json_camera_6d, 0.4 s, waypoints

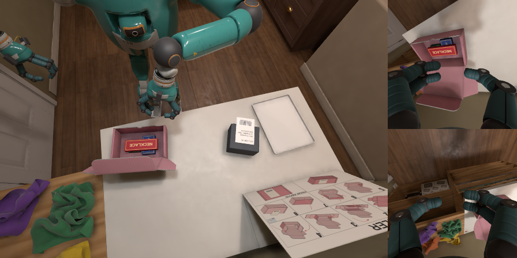R -578 -201 686, 26 50 83, 96 -25 -15, 36, tips 0 -27 130, 12 26 130, -12 26 131. L -125 -50 609, -26 59 76, 95 28 11, 40, tips 0 29 130, 12 -28 131, -12 -28 130. Base. Camera 751, 0 -36 -93
{"right": {"position": [-0.578, -0.201, 0.686], "rotation": [-0.132, -0.831, 0.541, 0.957, -0.248, -0.149], "gripper": 0.036, "thumb": [0.000, -0.027, 0.130], "index": [0.012, 0.026, 0.130], "middle": [-0.012, 0.026, 0.131]}, "left": {"position": [-0.125, -0.050, 0.609], "rotation": [0.151, -0.754, 0.639, 0.954, 0.280, 0.105], "gripper": 0.040, "thumb": [0.000, 0.029, 0.130], "index": [0.012, -0.028, 0.131], "middle": [-0.012, -0.028, 0.130]}, "base": [0.000, 0.000, 0.000]}

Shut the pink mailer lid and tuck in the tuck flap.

{"right": {"position": [-0.501, -0.076, 0.631], "rotation": [-0.281, -0.687, 0.670, 0.855, -0.497, -0.151], "gripper": 0.038, "thumb": [0.000, -0.028, 0.130], "index": [0.012, 0.027, 0.130], "middle": [-0.012, 0.027, 0.131]}, "left": {"position": [-0.035, 0.043, 0.576], "rotation": [0.289, -0.515, 0.807, 0.765, 0.631, 0.129], "gripper": 0.040, "thumb": [0.000, 0.029, 0.130], "index": [0.012, -0.027, 0.130], "middle": [-0.012, -0.028, 0.131]}, "base": [0.000, 0.000, 0.000]}
